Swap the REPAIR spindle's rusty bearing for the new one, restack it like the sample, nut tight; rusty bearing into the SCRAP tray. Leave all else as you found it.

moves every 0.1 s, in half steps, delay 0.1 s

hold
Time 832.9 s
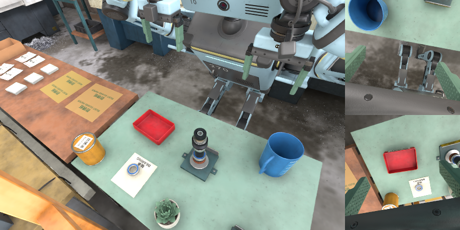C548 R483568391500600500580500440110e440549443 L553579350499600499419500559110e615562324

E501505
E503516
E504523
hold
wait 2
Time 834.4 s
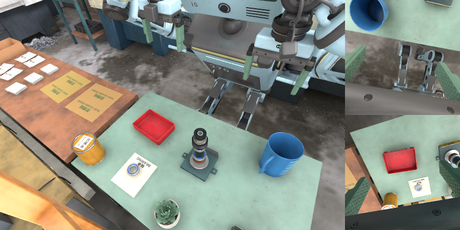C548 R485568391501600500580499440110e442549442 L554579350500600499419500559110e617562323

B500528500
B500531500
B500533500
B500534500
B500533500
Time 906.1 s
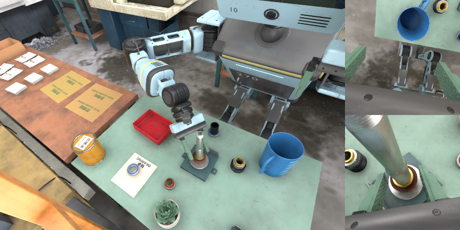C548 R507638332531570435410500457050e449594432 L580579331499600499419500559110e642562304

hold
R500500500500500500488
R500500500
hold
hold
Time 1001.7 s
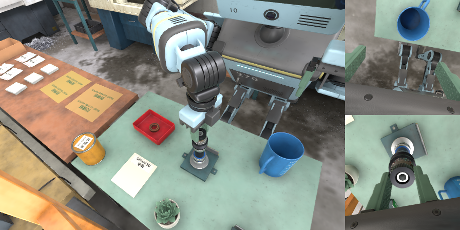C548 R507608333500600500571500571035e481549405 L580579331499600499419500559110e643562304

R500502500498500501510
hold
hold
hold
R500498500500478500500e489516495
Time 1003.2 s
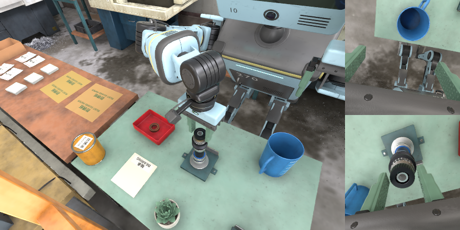C548 R507608333500600500418500557045e473566401 L580579331499600499419500559110e642562304

R500500500500394500500
R500498500500390500500
R500502500500390500500
R500500500500390500500
R500500500500390500500
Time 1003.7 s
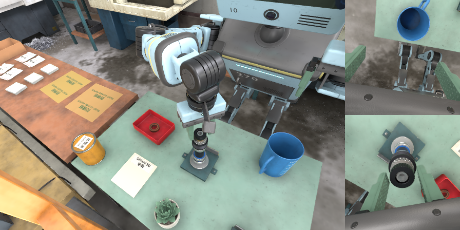C548 R507608334500600500408500460045e472568400 L580579331499600499419500559110e643562304

R500500500500390500500e499510496
R500500500500390500500
R500500500500390500500
R500502500500390500500
R500500500500390500500
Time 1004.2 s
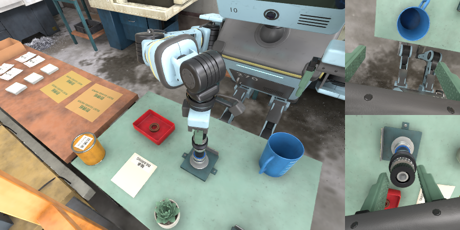C548 R507608334500600500487500401045e472572399 L580579331499600499419500559110e643562304

R500500500500390500500e500506497
R500500500500400500500
R500500500500428500500e501490504
R500500500500460500460
R500498500500482500460e501488504
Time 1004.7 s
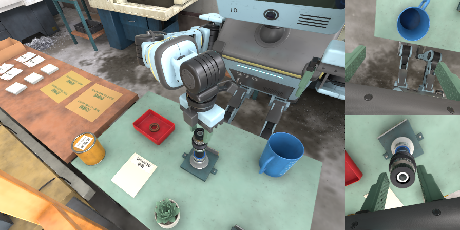C548 R507608333500600500565500424045e472574398 L580579331499600499419500559110e643562304

R500500500500496500460
R500500500500500500490
R500500500500518500490
R500500500500562500490
R500500500500598500500
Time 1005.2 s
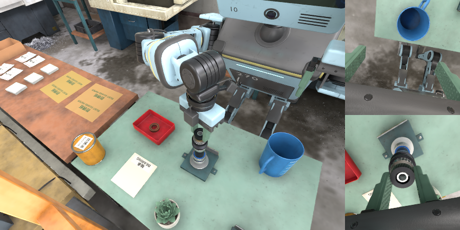C548 R507608333500600500560500420035e472572399 L580579331499600499419500559110e643561304

R500500500500612500500
R500500500500614500500e503478508
R500500500500614500500
R500500500500614500500
R500500500500614500500
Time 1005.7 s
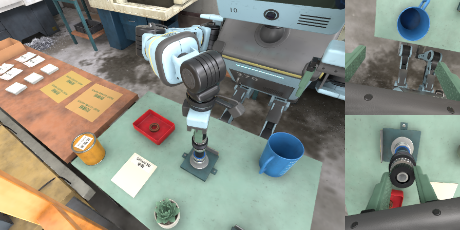C548 R507608333500600500462500408035e473568400 L580579331499600499419500559110e643562304

R500500500500614500500
R500500500500612500500
R500500500500612500500e506476508
R500500500500614500500
R500500500500614500500
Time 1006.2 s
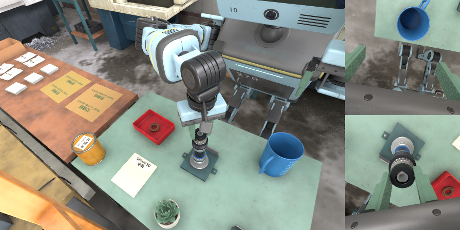C548 R507608333500600500401500489035e474564401 L580579331499600499419500559110e643561304

R500500500500614500500
R500500500500614500500
R500500500500614500500e510474510
R500500500500614500500
R500500500500618500500
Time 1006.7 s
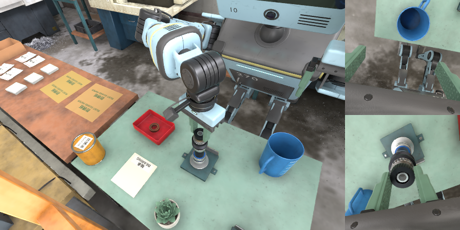C548 R507608333500600500439500580036e476558403 L580579331499600499419500559110e643562304

R500500500498620501500
R500500500498618501500
R498500501500620500500
R497500500499620498500e516472508
R498500501499600498500
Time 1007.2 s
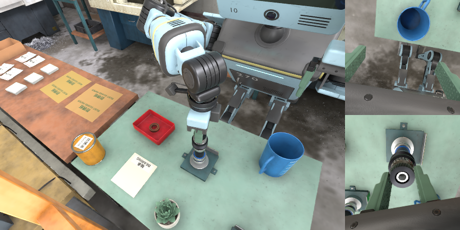C548 R507609333500600500540500592036e479552404 L580579330499600499419500559110e643562304

R498500501500558500500
R500500500500520500500
hold
hold
R500500500500504500518
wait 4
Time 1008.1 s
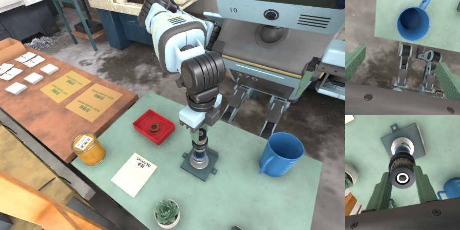C548 R507609334500600500569500572035e481549405 L580579331499600499419500559110e643562304

hold
hold
hold
R500496500
R500488500
